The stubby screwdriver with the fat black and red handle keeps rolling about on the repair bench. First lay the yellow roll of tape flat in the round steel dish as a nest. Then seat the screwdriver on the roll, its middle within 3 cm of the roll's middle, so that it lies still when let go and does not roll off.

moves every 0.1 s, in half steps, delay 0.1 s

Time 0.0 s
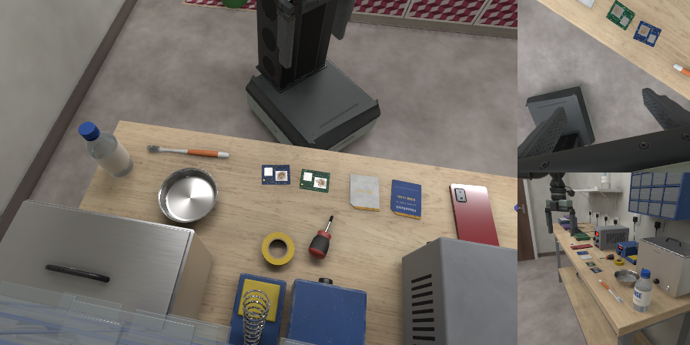C563 R521603367499600501418500442110e529536390

hold
R496500485495500497500
R491498459488502493494
R484496434482502488500
R479492415477502485496
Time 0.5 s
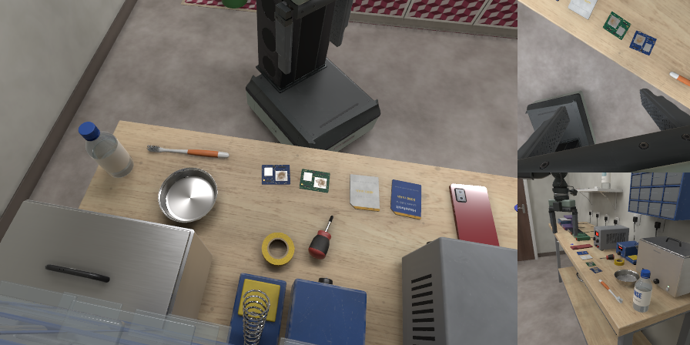C563 R520603360503600495418500443104e527536388

R476488405473504485500
R475484399471504485496
R477480399473504485500
R475478401473504485497
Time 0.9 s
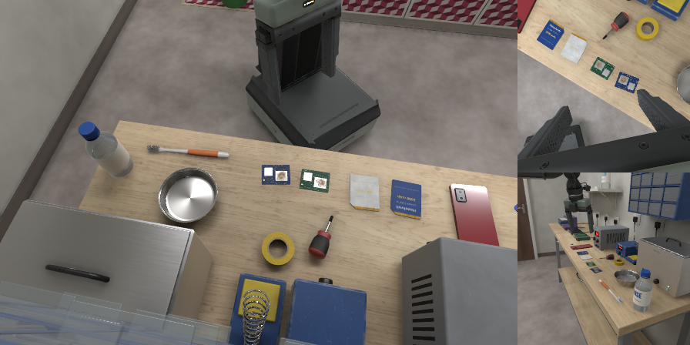C563 R515600339514596476416499445096e516536379

R475472401473504485500
R476468403473504485496
R478464402473504485500
R478462402472504483497
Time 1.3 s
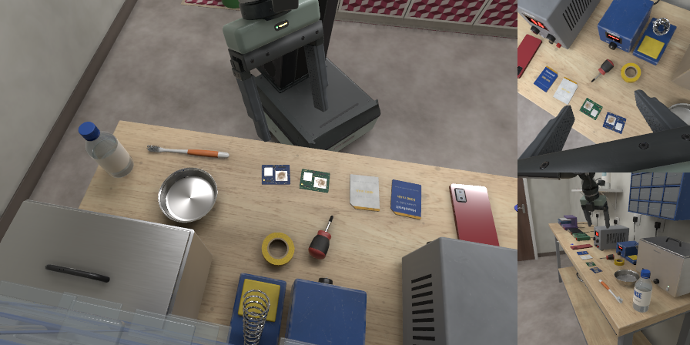C563 R510595318525588459415499447089e505536369

R477460407472504483500
R478458411473504485500
R481460424478502487500
R486468442485502490500
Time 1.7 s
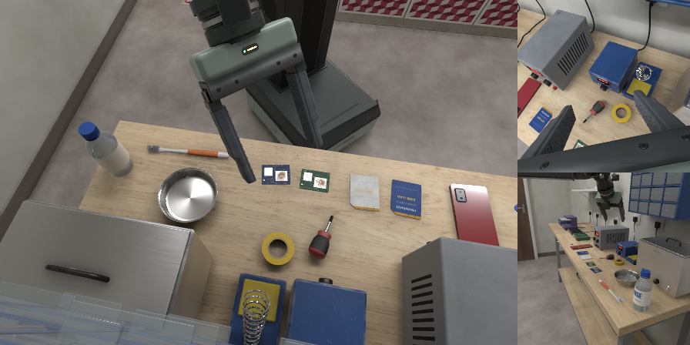C563 R505587298533575443414500450086e495536359

R491478465490502494500
R496488486496500499497
R501494498498500499497
R500498500
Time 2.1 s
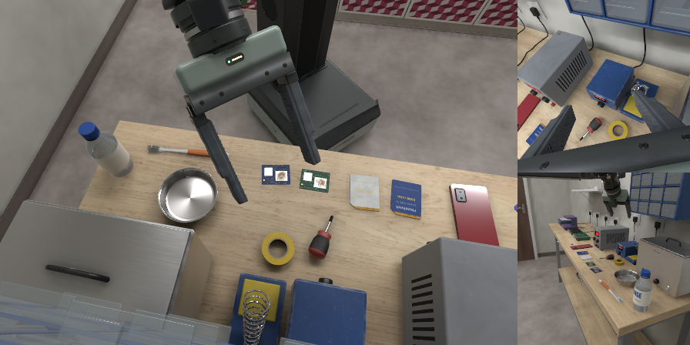C563 R504583291536570439414500450086e491536354

hold
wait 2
R500502500
R500506500e502506501
R500516500e502516501
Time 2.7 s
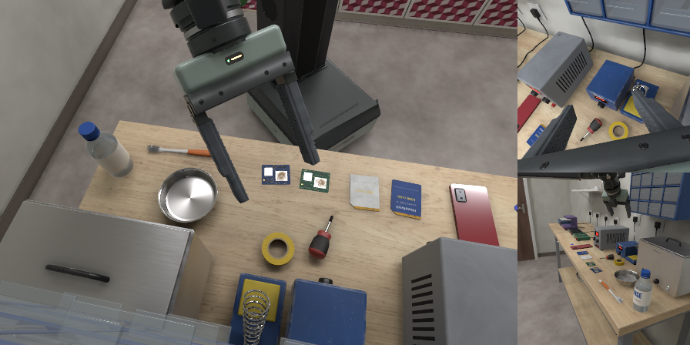C563 R504583291536570438413501450083e491536355

R500526500e502526501
R500534500e502534501
R500542500e502540499
R500550500e503544497
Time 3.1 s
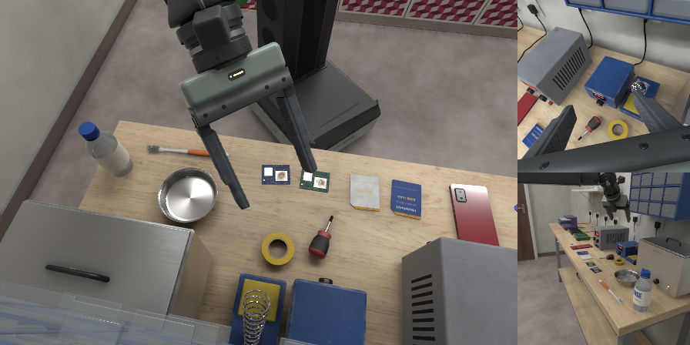C563 R504589291536570438413501450083e491541355

R500558500e505544495
R500552500e503542497
R500550500e502542499
R500548500e502542499
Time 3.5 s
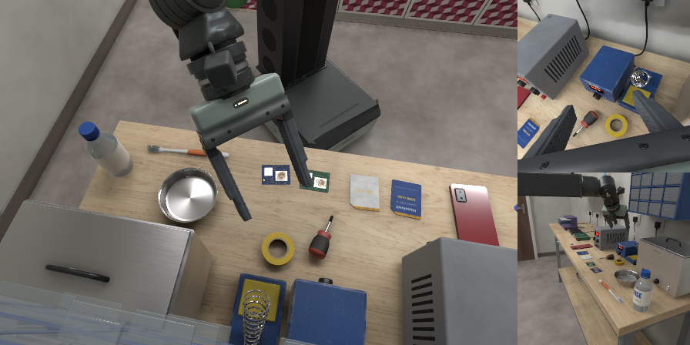C563 R504600291535571439413501450083e491551354

R500550500e504542499
R500550500e502544499
R500550500e502542499
R500548500e502542499
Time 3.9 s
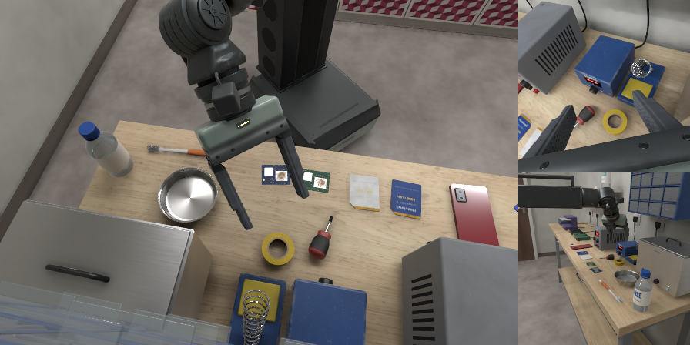C563 R504610291535571439413501450083e491561354

R500548500e502544501
R500550500e502544499
R500550500e502542499
R500550500e502542499
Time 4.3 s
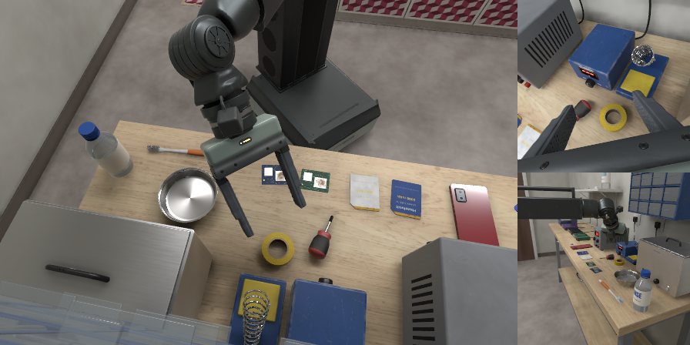C563 R504620291535571439413501450083e491571354

R500550500e502542499
R500548500e502542501
R500548500e502544501
R500548500e502544501
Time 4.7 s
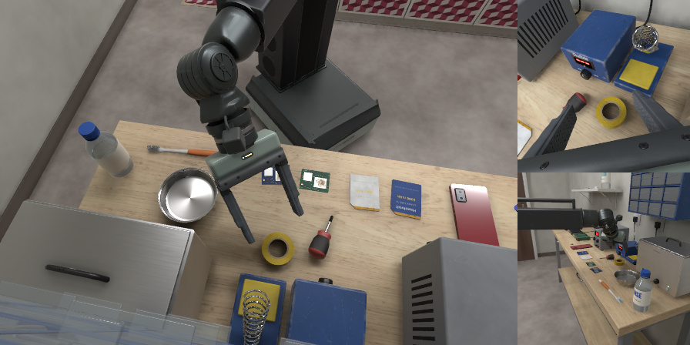C563 R504630291535571439413501450083e492581354

R500548500e502542501
R501542502e501542504
R501534502e498540507
R498522501e499526504
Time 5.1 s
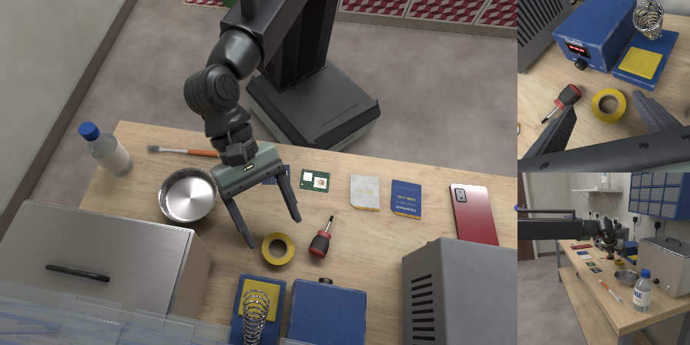C563 R504640291536570438413501450083e491591354

R498510501e500510500
R500502500
hold
hold
R499502498501500502500
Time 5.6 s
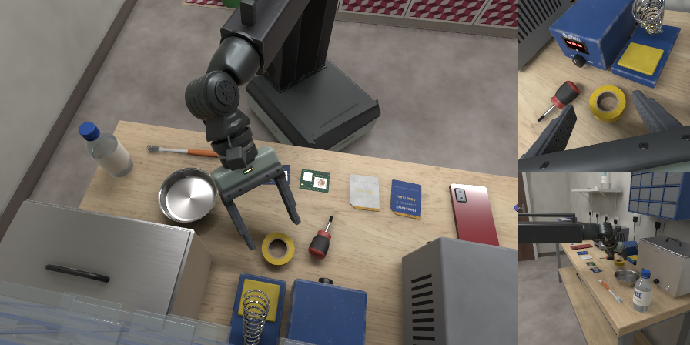C563 R504642291536570438413501450083e491595355

R503510489505500503500
R507518479510500506497
R508528477515500510500
R509534479518500512500
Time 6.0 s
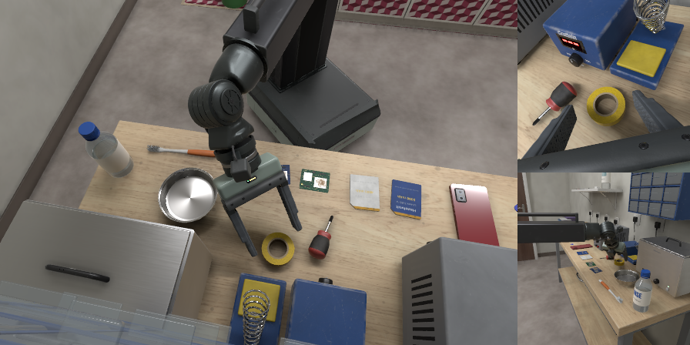C563 R505645288534574442413500450083e492595351

R508532483518500512500
R506528490517498510500
R503520495512500507500
R501512498507500504500
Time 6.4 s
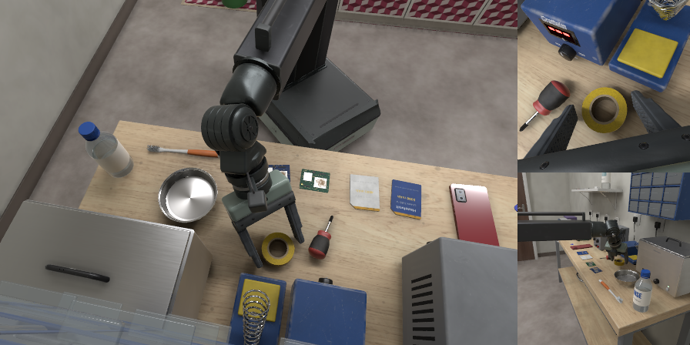C563 R506651285528584453414500449080e497595340

R502506499505500503500
hold
hold
R500498500500500500469
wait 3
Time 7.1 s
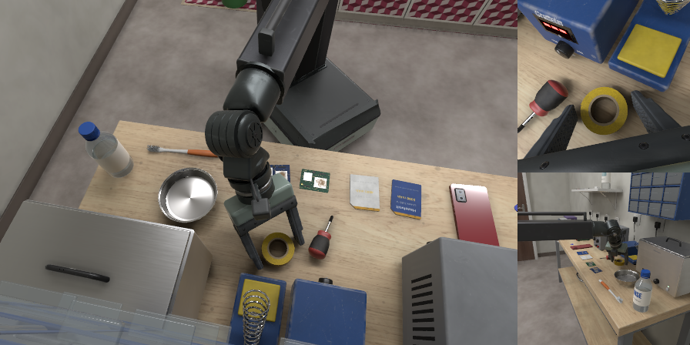C563 R506652285526585455414500450080e499595338

hold
hold
hold
hold
R500496500
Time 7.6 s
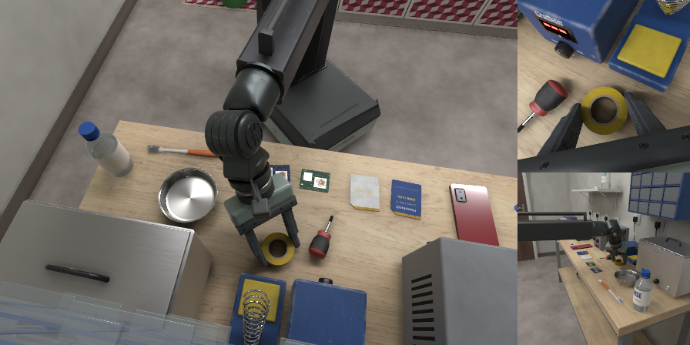C563 R506652285526585455414500450060e499595338

R500486500e500488500
R500478500e501480502
R500482500e501482502
R500492500
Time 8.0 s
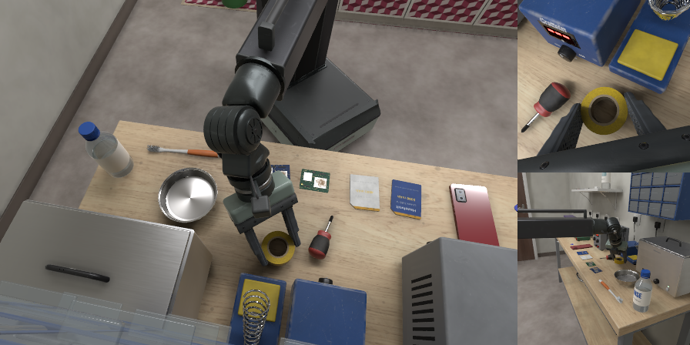C563 R506649285526585455414500450060e499592338

hold
hold
hold
R497486505491500496500
R494472508481502491500
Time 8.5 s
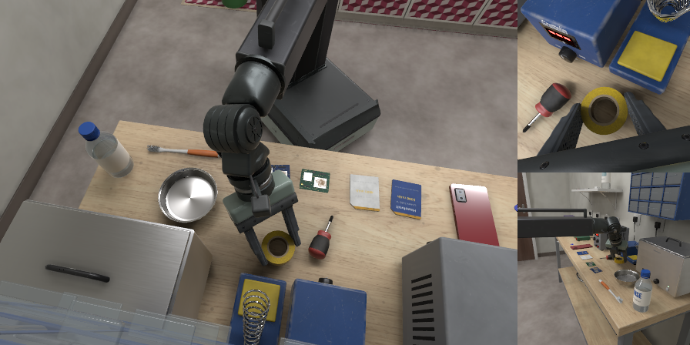C563 R506648285526585454414500450060e499591338

R484460517475504486500
R471452522473510485500
R451456534476518488500
R431466544481528493500
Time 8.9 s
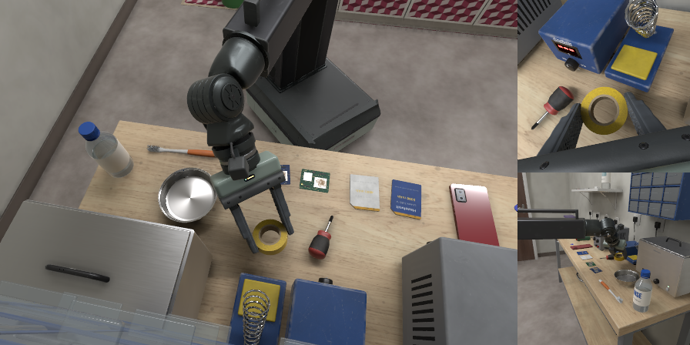C563 R501640289531572438411499455060e493591350

R419480547490534494500
R415494546498536499500
R413500546501536502500
R414500548501538502500
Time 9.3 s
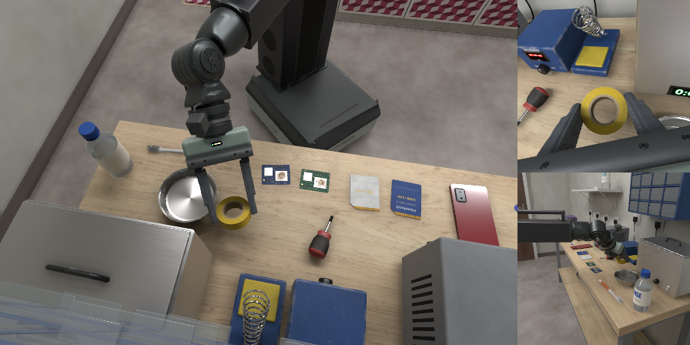C563 R483636299516567428402500479060e486591367

R416500548500538500500
R421500544500534500500
R433502537501528502500
R453502525501520502500
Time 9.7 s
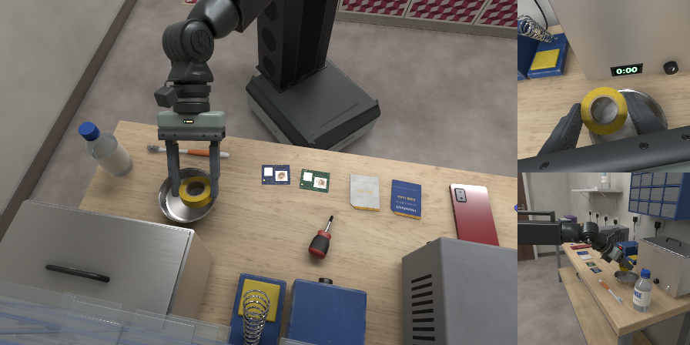C563 R465636309496567426400500505060e482591379

R476500513500512500500
R493500504
hold
hold
R498512494508500500500
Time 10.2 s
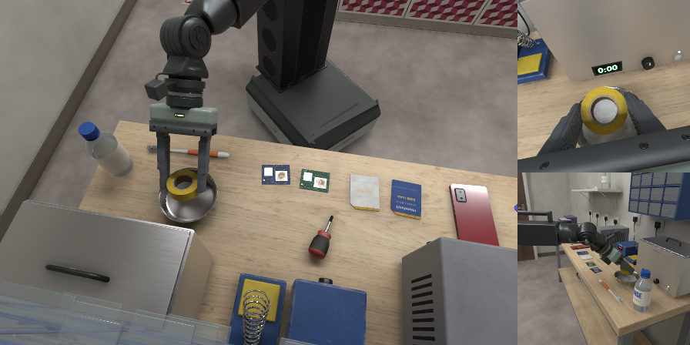C563 R461636312490567426401500513060e481591381

R497524488514500498500
R497536488522500496500
R498540494526500497500
R501538498526500497500
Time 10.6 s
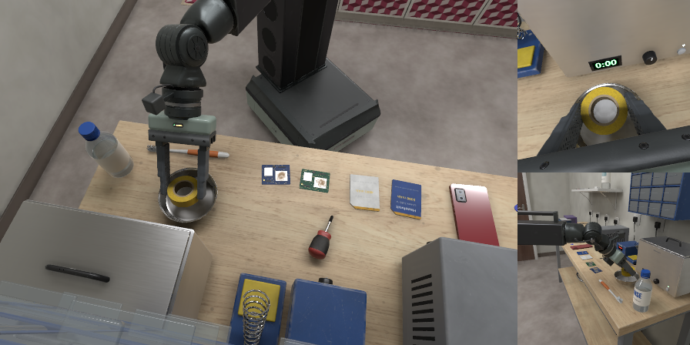C563 R460641310491574433401500513060e480591375

R502532499522500498500
R500522500518500497500
R500514500512500497500
R500506500
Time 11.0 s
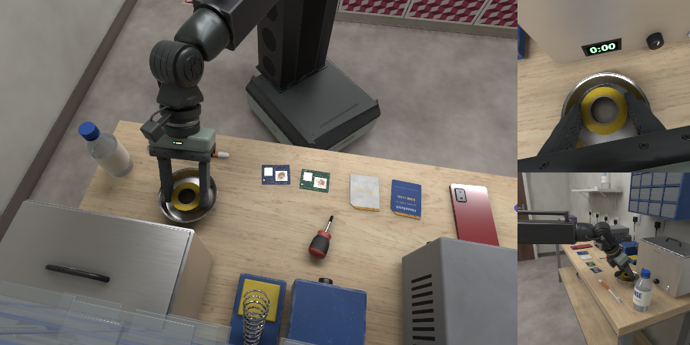C563 R460648310492584447401499513060e478591366

hold
hold
R500502500500500500510
R500502500500500500508
hold
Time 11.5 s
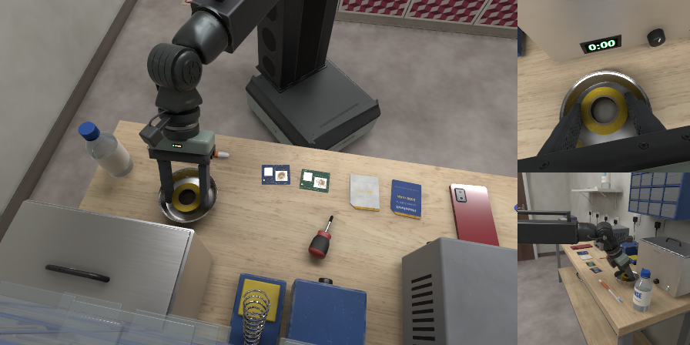C563 R460648310493585448401500513060e478591365

hold
hold
hold
R499494498496500501500
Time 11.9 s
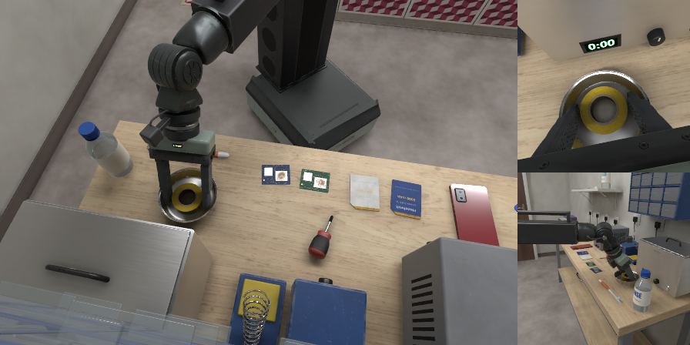C563 R460649310493585448401499513068e478592365

R500484500488500501500
R503470503480500501500
R505458503472500503500
R526456497472504505497
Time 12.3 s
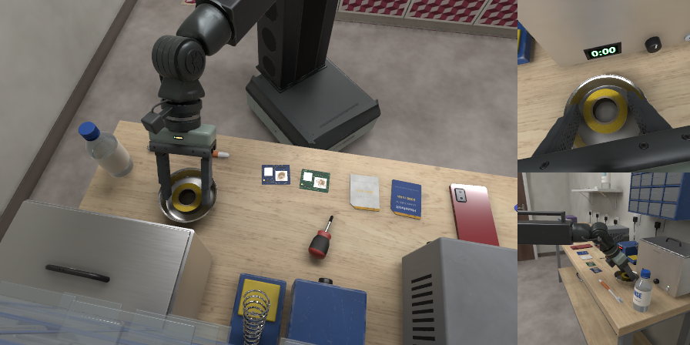C563 R460644310492579439401500513068e479592370

R560464486478508504497
R585478477488510501500
R593492475496512501500
R595498474500512500500
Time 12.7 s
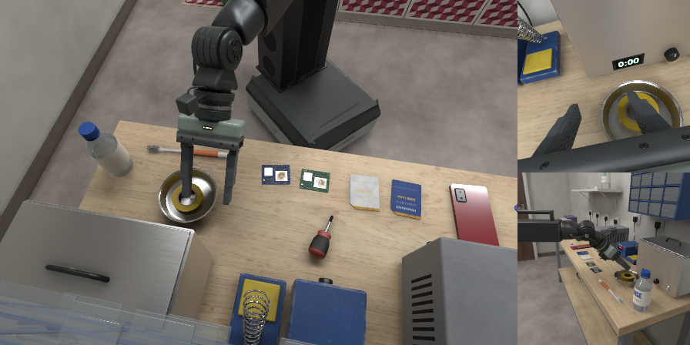C563 R474638307486570430402499519065e493592376

R597502474502512499496
R594504472503512497494
R596504472503512497500
R597504474504512499500
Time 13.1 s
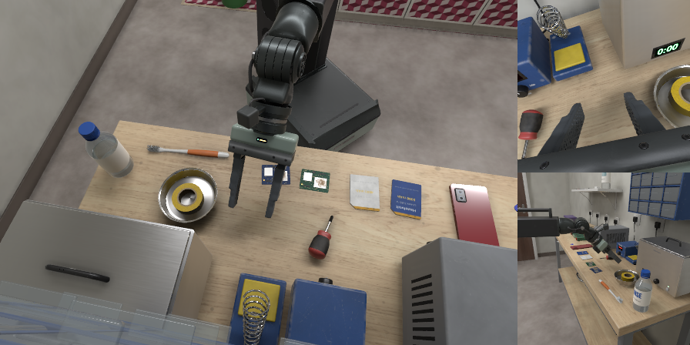C563 R495639301479571432404500529059e515592370

R595502474502514499500
R594502472502514499496
R592504473503512497500
R581504478503510497500
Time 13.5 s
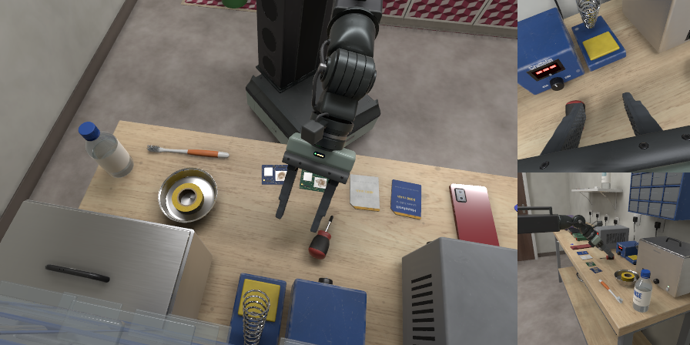C563 R516640295472572436408499539055e537592363

R562502483502508499500
R539500490500504500500
R517500495
hold
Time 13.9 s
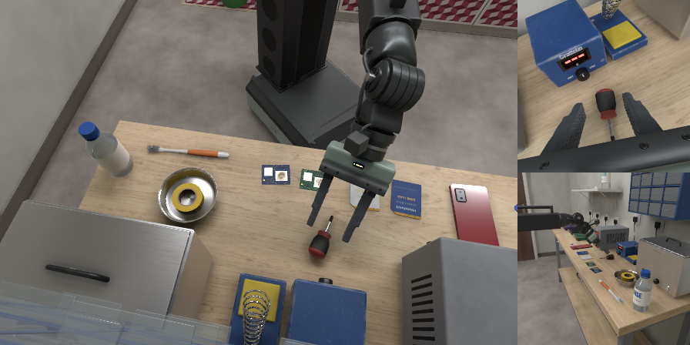C563 R528640292469572438410499544055e551591358

hold
R493512489505500496497
R486524479512500492500
R483534476520502488500
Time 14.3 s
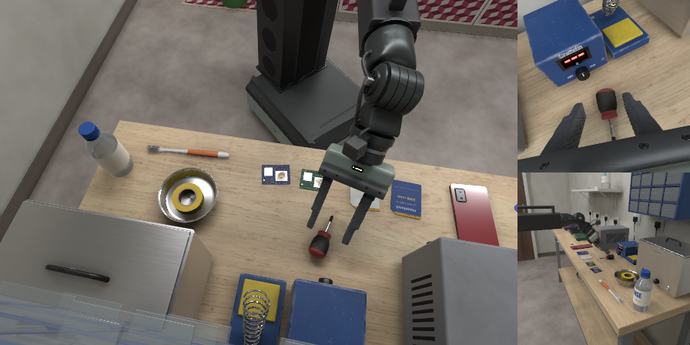C563 R527641291471575441410500544055e551591356

R488538478524502487500
R491536484524500487500
R493532489522500488500
R496522495516500491500
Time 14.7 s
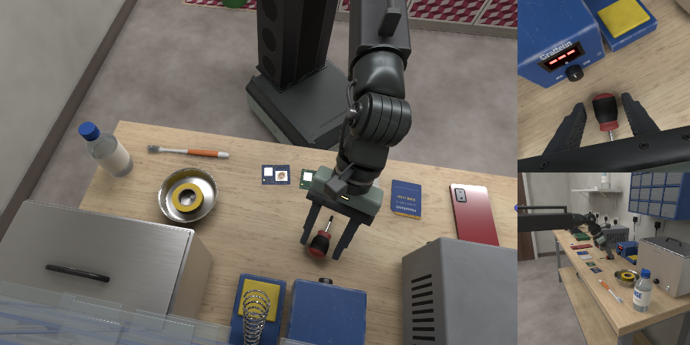C563 R525649286478586454410501544052e544591343

R499512496511500495500
R499506498
hold
hold
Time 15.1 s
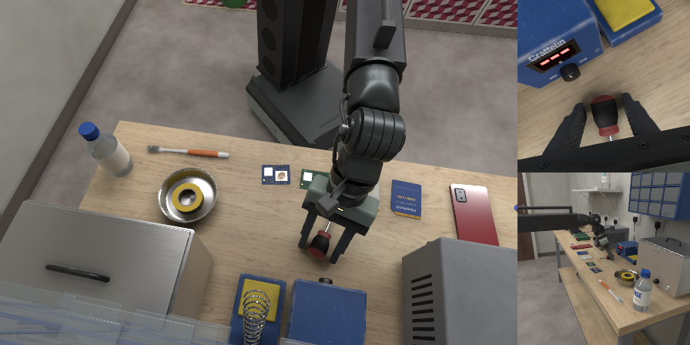C563 R524652286481590460411500545052e542592336

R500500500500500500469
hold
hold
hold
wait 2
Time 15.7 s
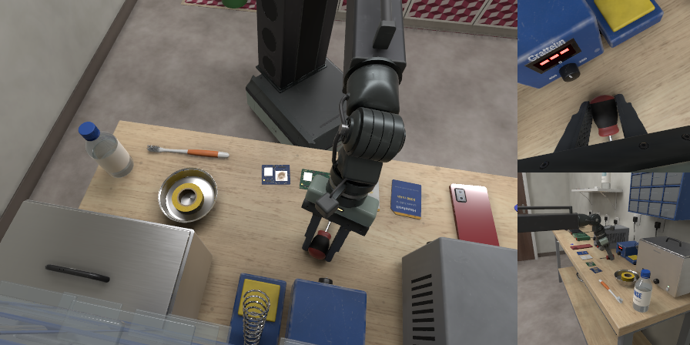C563 R524652286481590461411501545035e541592336

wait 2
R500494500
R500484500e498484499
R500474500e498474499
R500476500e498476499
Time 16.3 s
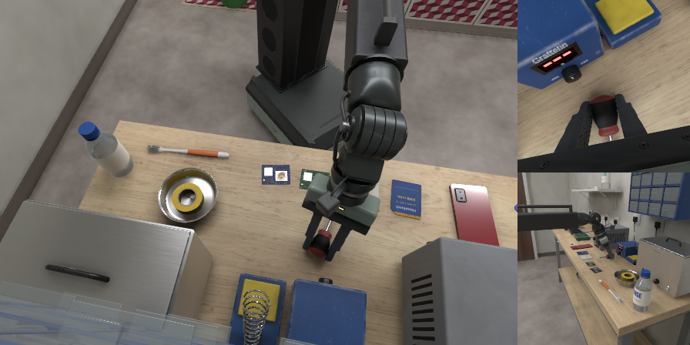C563 R524650286481590460410501545035e542590336

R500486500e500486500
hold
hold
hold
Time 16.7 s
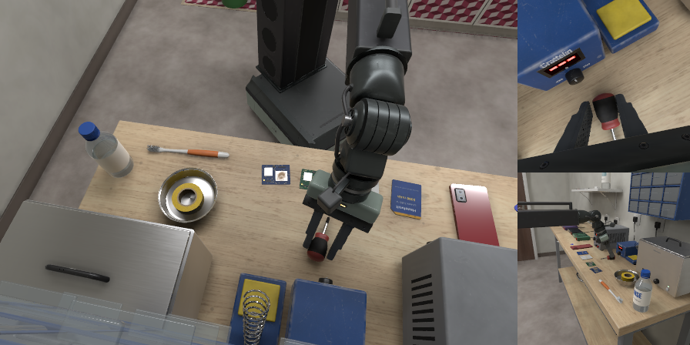C563 R524647286481590460411500545036e541587336

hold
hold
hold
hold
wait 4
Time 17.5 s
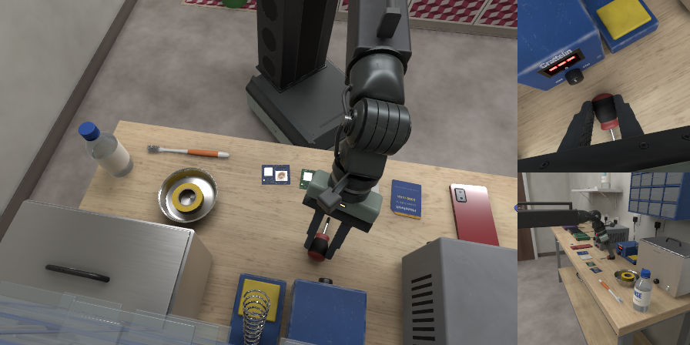C563 R524647286481590460410500545030e541587336

R500500500
hold
hold
R500500500500500500522
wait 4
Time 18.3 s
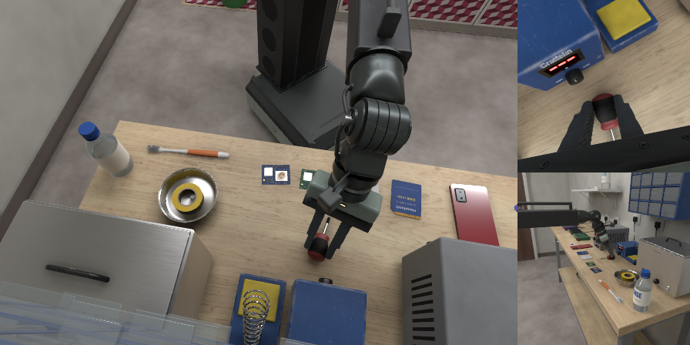C563 R524647286481590460410500545038e542587336

hold
R500502500502498499500
R498508499507492496500
R497514497513490494500
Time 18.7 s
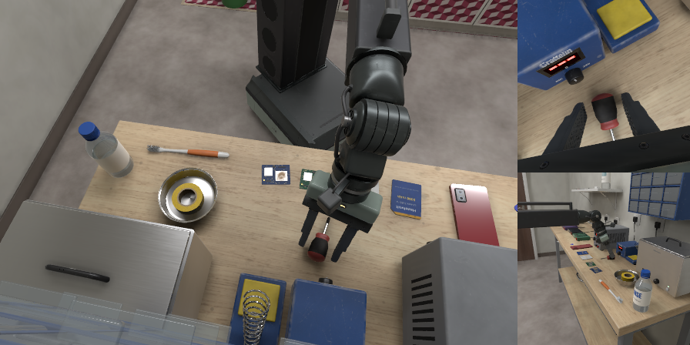C563 R524647286482590461410500543052e541587336

R498518499521492492500
R498518499520496490500
R498512499516498491500
R500506500511500495500
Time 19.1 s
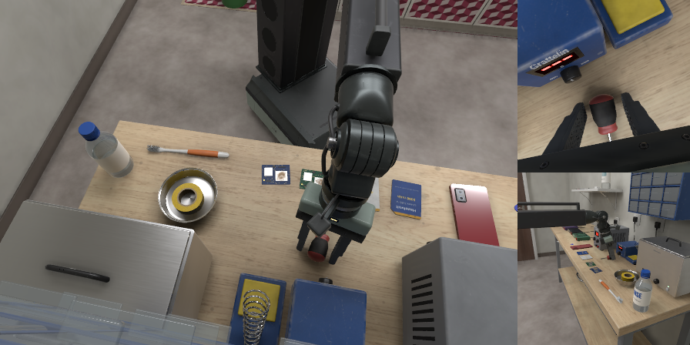C563 R523651285489596473408500539052e536587328

R500502500
hold
hold
R500500500500500500470
hold
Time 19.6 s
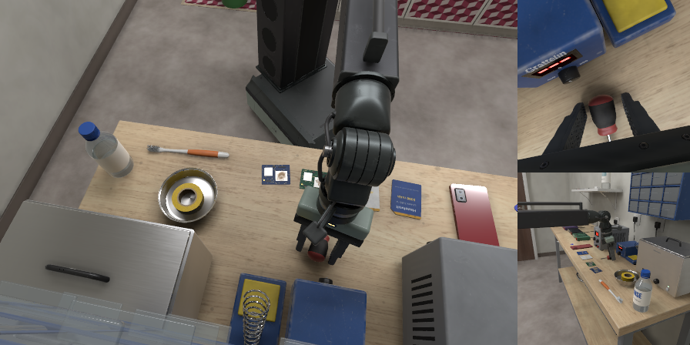C563 R523651285490597477408500539052e535587325

hold
hold
hold
hold
hold
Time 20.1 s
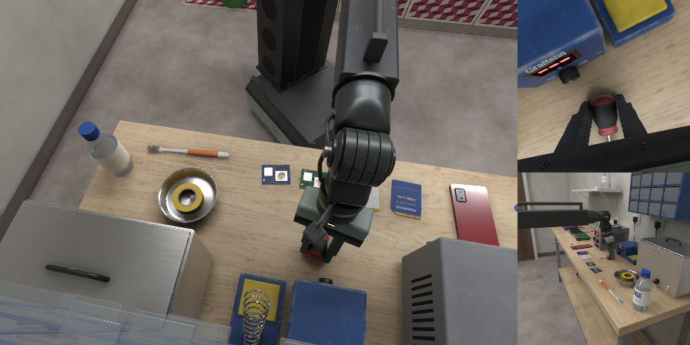C563 R523651285490597477408500539035e535587325

hold
R500498500
R500486500e500488500
R500474500e500474500
R500468500e500468500
R500476500e501476502
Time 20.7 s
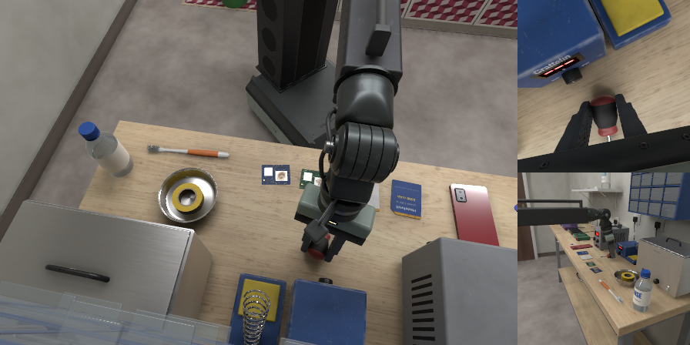C563 R523648285490597476408500539035e535584325

hold
hold
R500500500
hold
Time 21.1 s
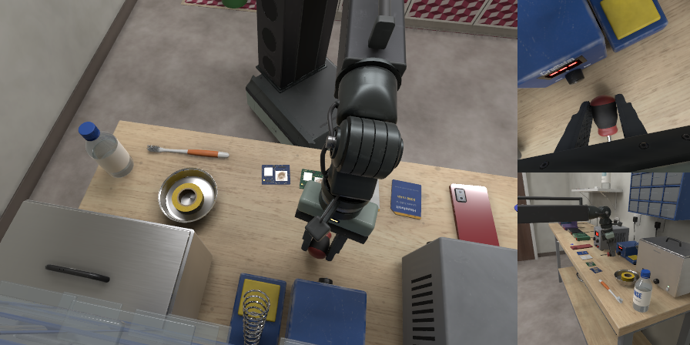C563 R523646285490597476408500539035e535581325

hold
R501492504493500504500
R502486508483500507500
R502478514474500511500
R494472516470500512500
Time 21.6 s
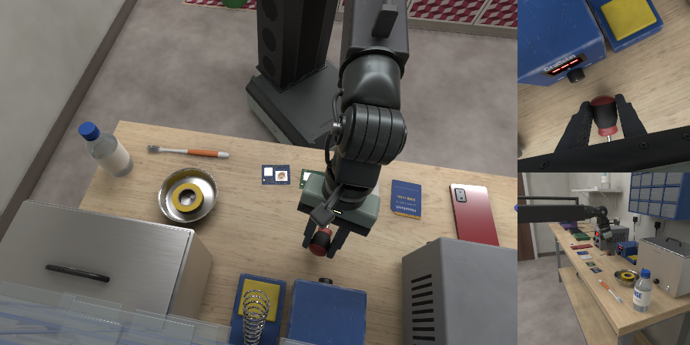C563 R524644286487594468408500539035e537581329

R483464521468500513500
R465458524468500513500
R439462529474500511500
R415472531484500509500
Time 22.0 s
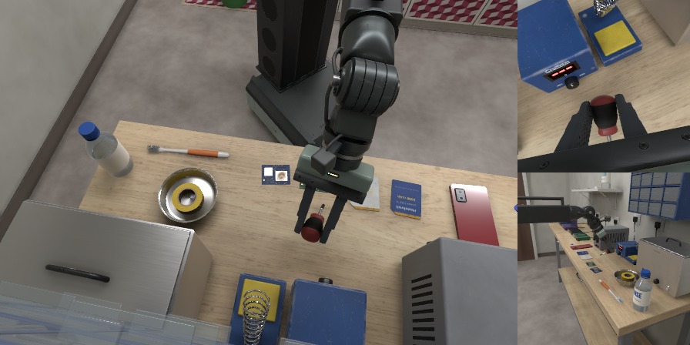C563 R518636291479582447408501539035e538581348

R403486531493500504500
R400496527
R399500525
R400500527
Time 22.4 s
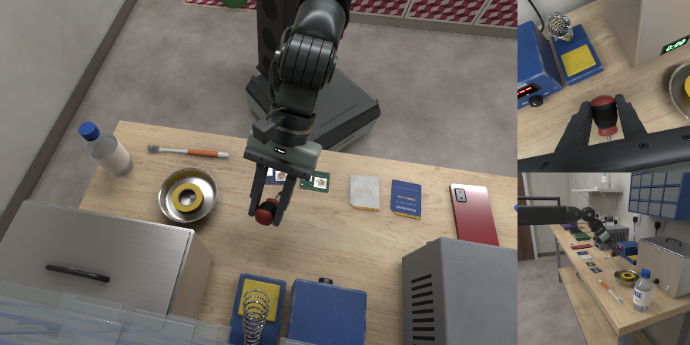C563 R496633297477579443408501538035e522581358

R400498529499502502500
R402498527
R403500526
R407502525
